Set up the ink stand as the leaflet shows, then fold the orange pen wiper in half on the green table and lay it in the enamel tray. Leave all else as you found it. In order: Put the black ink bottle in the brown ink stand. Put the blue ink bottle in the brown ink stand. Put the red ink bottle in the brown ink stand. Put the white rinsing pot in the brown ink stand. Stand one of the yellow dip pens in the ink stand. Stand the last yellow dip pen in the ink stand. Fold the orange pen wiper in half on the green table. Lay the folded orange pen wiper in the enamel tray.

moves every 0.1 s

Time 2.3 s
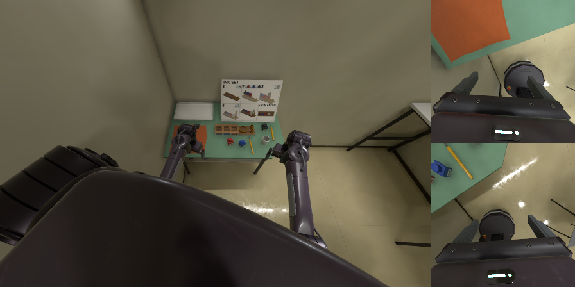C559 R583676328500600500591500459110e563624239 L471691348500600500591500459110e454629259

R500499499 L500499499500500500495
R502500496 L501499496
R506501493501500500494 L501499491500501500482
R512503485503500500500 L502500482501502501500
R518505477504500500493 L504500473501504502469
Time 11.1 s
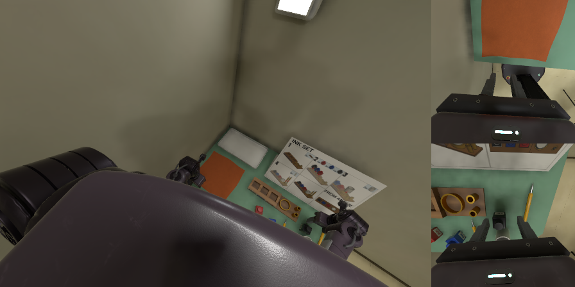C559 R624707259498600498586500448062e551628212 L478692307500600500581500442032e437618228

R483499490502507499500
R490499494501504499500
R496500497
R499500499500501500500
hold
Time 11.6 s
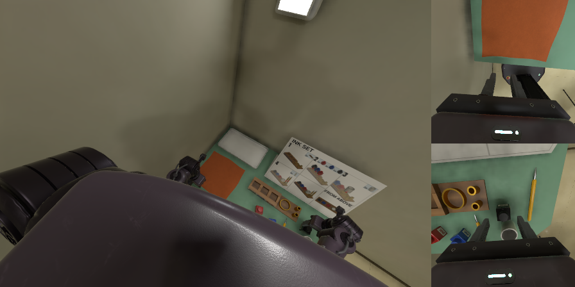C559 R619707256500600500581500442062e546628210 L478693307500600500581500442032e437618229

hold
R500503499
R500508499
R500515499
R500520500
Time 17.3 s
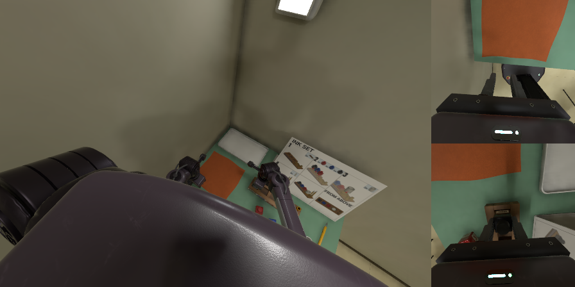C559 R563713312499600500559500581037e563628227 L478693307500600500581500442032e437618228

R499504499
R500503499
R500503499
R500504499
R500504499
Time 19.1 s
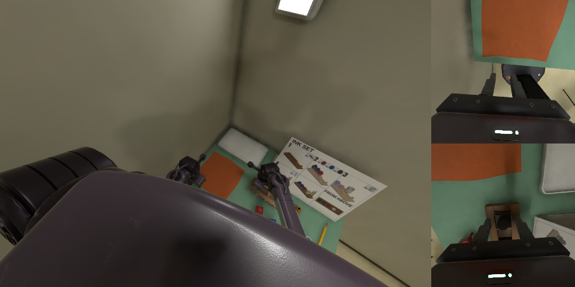C559 R563712312499600501559500581054e563628226 L478693307500600500581500442032e437618228

R503472485499497501500
R506479473499494502503
R510491459498491503500
R512500451498489503500
R513505447499488502500
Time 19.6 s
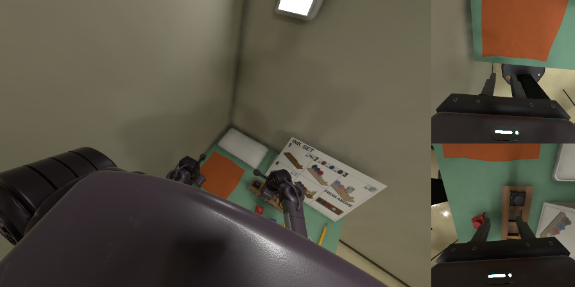C559 R568703295496600498547504588057e559628210 L478693307500600500581499442032e437618228

R514505448500488501503e493494459
R514505449500488499500e497491458
R513505451501488498505
R511504457501489498500
R509503465501491497500
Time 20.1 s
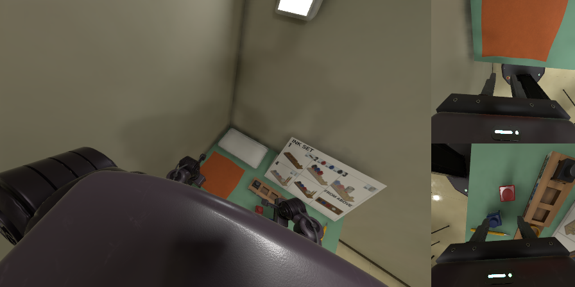C559 R575706269498600499526502596062e559623188 L478693307500600500581500442032e438618229

R507502476501494498500
R504501486501497499500
R501501493
R499500498
hold
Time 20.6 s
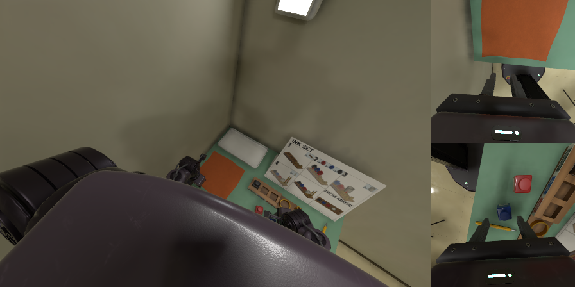C559 R577707262500600500521500598062e562620181 L478693307500600500581500442032e437618229

hold
R500503500500499500500
R500508500500498500500
R499515501500497500500
R499520502500496500500
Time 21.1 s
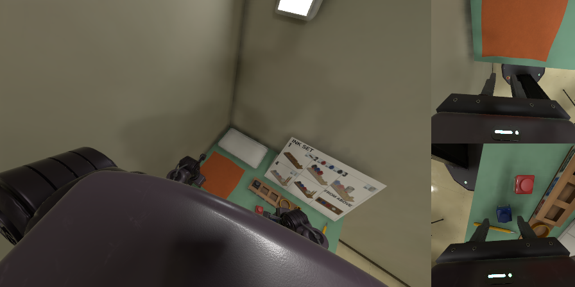C559 R577711262500600500518500598062e565620183 L478693307500600500581500442032e437618229

R499519501500497500500
R499516501500498500463
R499512500
R500508499501499500500
R500504499
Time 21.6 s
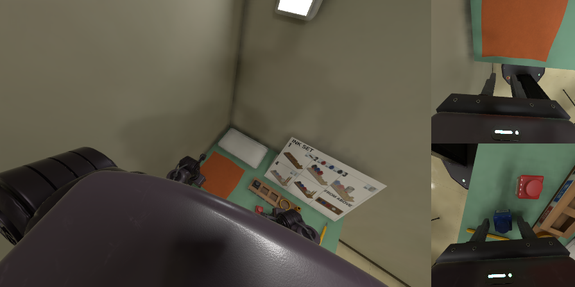C559 R577719262500600500514500599055e570621185 L478693307500600500581500442032e437618229

hold
hold
hold
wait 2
R499494499
R499487499
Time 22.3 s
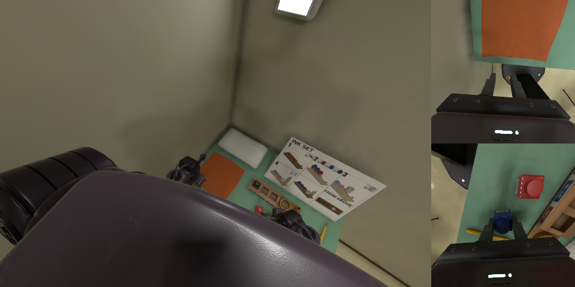C559 R577718263500600500514500599037e570621185 L478693307500600500581500442032e437618229

R499477500
R498467501
R499463509499504500500
R499466520499508500500
R498478536500512499500
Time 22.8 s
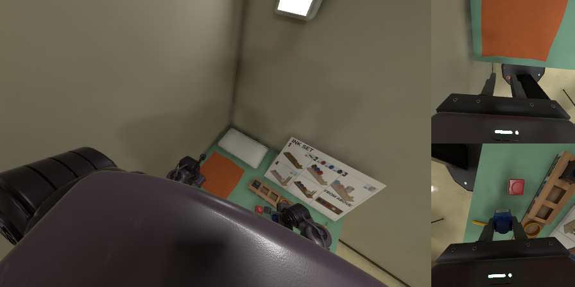C559 R577702267500600500520500598037e560622186 L478693307500600500581500442032e437618229

R497491549500516499500
R498498554500518500500
R498500553500519500500
R497504548500517500500
R497509542501515500500
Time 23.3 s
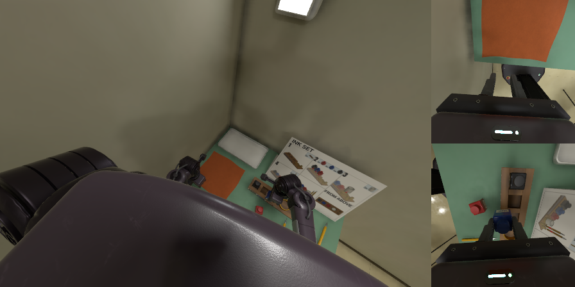C559 R575701295500600499550501586037e561628210 L478693307500600500581500442032e437618228

R499517527501510500500
R500523513501505499500
R500520503
R500513499
R500506498
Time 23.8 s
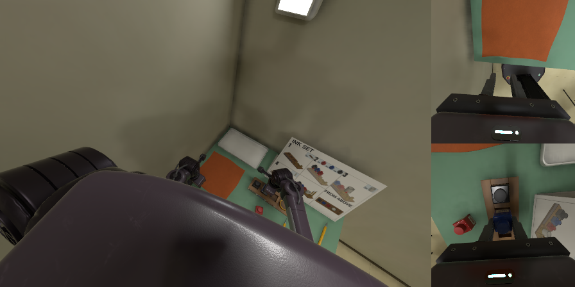C559 R575711303500600500559500581037e565628218 L478693307500600500581500442032e437618228

R500501499
hold
hold
R500500499
R500501499500500501500
R500503499
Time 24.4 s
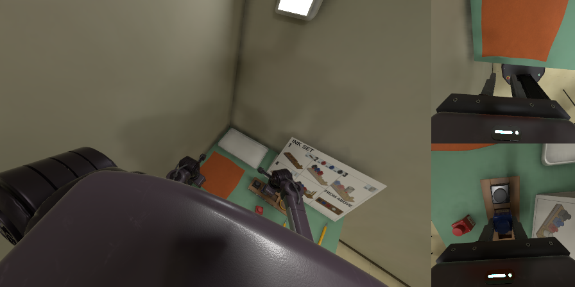C559 R575712303500600500559501581037e565628219 L478693307500600500581500442032e437618228

R500503500
R499503500
R500504499
R500504499
R500504499
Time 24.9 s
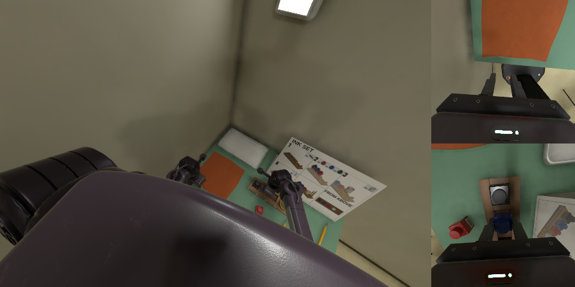C559 R575714303500600500559501581037e566628220 L478693307500600500581500442032e437618228

R499504499e497501501
R499504499
R499504499
R500503499
R500503499500500500517
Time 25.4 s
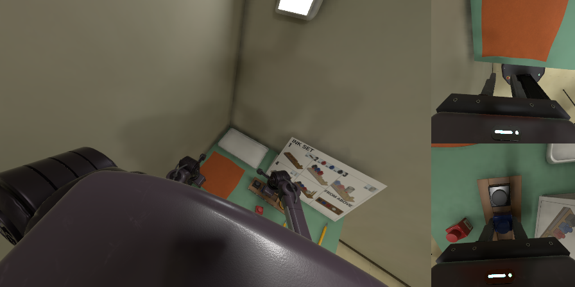C559 R575717303500600500559501581037e565628221 L478692307500600500581500442032e437618228

hold
hold
hold
hold
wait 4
R500494499
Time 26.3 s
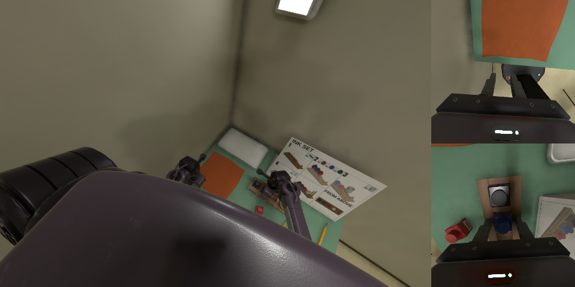C559 R575717303500600500559501581054e565628221 L478692307500600500581500442032e437618228

R500487499
R500477499
R498470497500499500505
R493473487500495499500
R488482475500490499500
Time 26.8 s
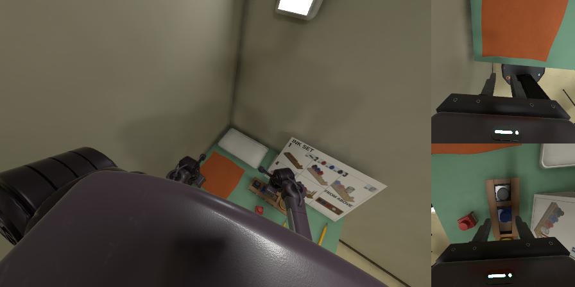C559 R574705301500600500556500583059e563628215 L478692307500600500581500442032e437618228

R483495463500485499500
R479505457500483500500
R480508459500485501500
R483506466500487501503
R488504477499491501500
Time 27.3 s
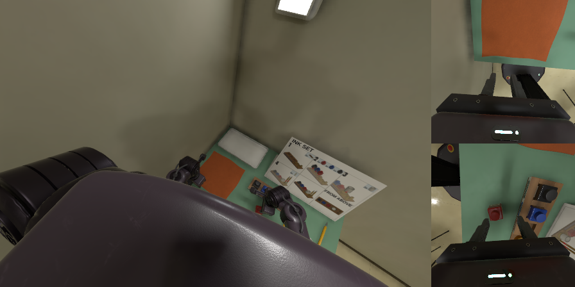C559 R564706281500600500531499595062e565625196 L478692307500600500581500442032e437618229

R493503486499495500500
R496501493500498500500
hold
hold
R500504499
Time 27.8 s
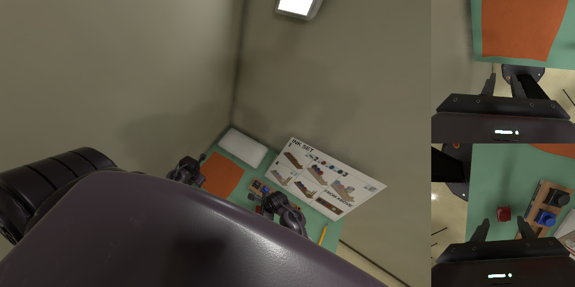C559 R562706277500600500527500596062e566624193 L478692307500600500581500442032e437618228

R500508500
R501515500
R501520500
R501519500
R500516500500499500463
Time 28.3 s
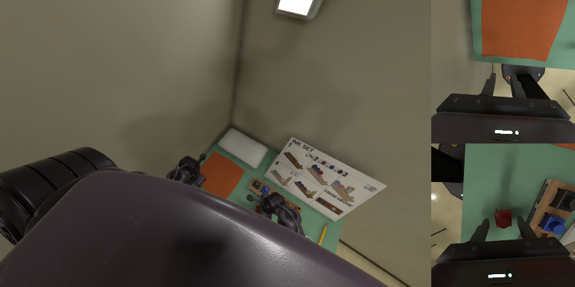C559 R563715278500600500527500596062e569625196 L478692307500600500581500442032e437618229

R500512500
R499508499
R499504499
hold
hold
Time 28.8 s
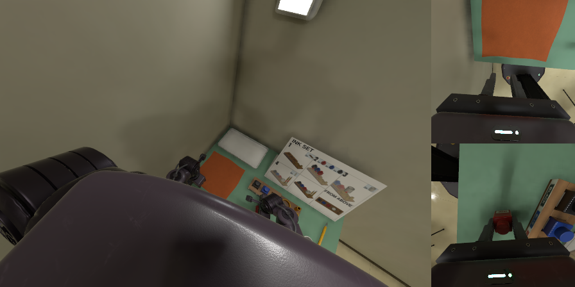C559 R563719278500600500526500597037e570625198 L478692307500600500581500442032e437618228

hold
hold
R500495499
R500490499
R500482500
R500473500
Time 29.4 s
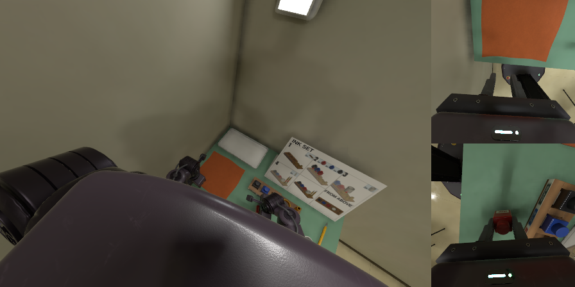C559 R563715278500600500526500597037e569625196 L478692307500600500581500442032e437618228

R502466502500502500500
R507465505500504500500
R518474512500508500500
R529485521500513500500
R536493526499515500500
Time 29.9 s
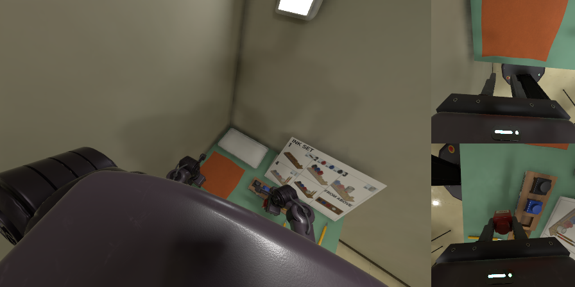C559 R571700284500600500538500592037e560627199 L478692307500600500581500442032e438618229

R537499526500516500500
R532507522500514499500
R525514517500511499500
R515519509501506499500
R506520503501503500500e508500507
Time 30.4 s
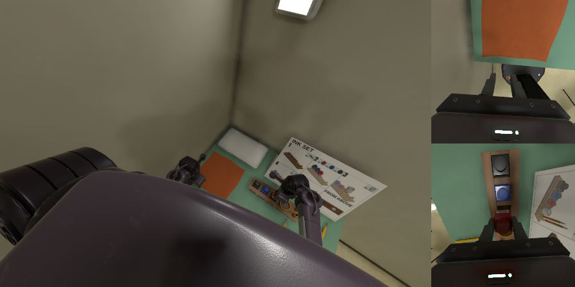C559 R586706295500600499558501581037e563628212 L478692307500600500581500442032e437618228

R501516500e504500504
R500510500e503500503
R500505500
hold
R499499499
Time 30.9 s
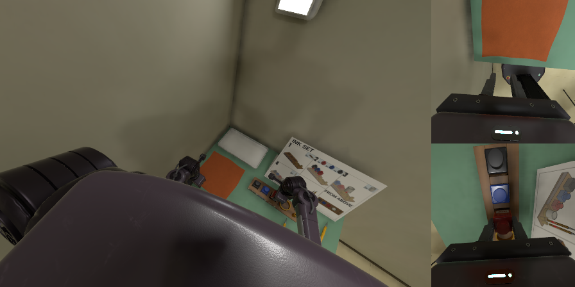C559 R586711295499600500559501581037e565628213 L478692307500600500581500442032e437618228

hold
hold
R499501499
R498502499500500499500
R499503500
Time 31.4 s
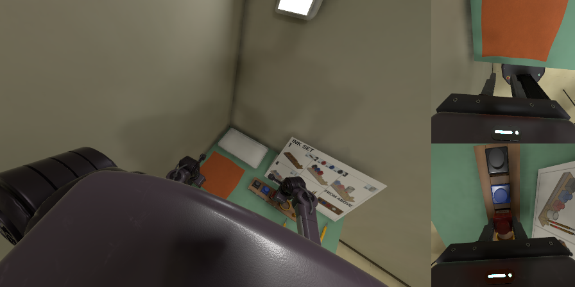C559 R586712295500600500559500581037e565628213 L478692307500600500581500442032e437618228

R499504499
R499504499
R499504499
R500503500
R500503500
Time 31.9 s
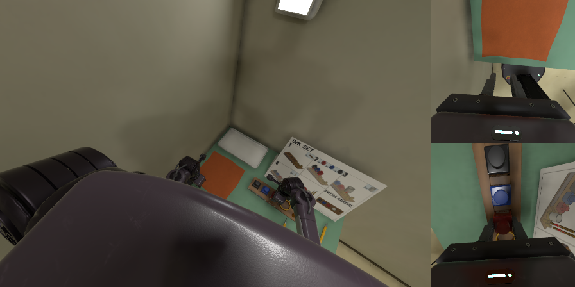C559 R586714295500600500559500581037e566628214 L478692307500600500581500442032e437618228

R500504499
R500504499
R500504499
R500504499500500500517
hold
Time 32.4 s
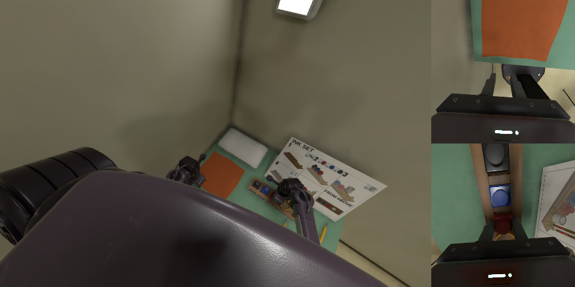C559 R586717295500600500559500581037e567628214 L478692307500600500581500442032e437618228

hold
hold
hold
hold
R499495499
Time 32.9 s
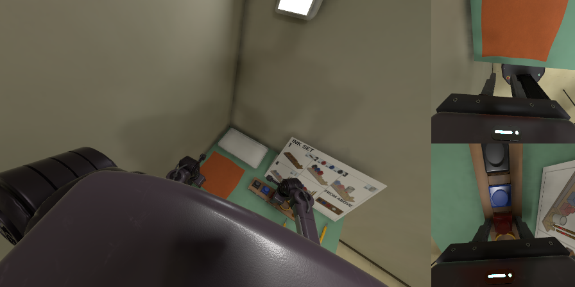C559 R586717295500600500559500581054e567628215 L478692307500600500581500442032e437618228

R499489499
R499480500
R501472498500500500505
R504471490500501501500
R509476481499502501500
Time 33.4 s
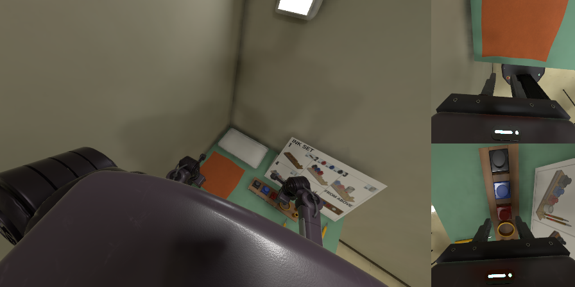C559 R587704292500600500560500580054e563628211 L478692307500600500581500442032e437618228

R515488468499504501500
R520499458499506501508
R523504454499507501500
R522504454500507500504
R522504455500506500500
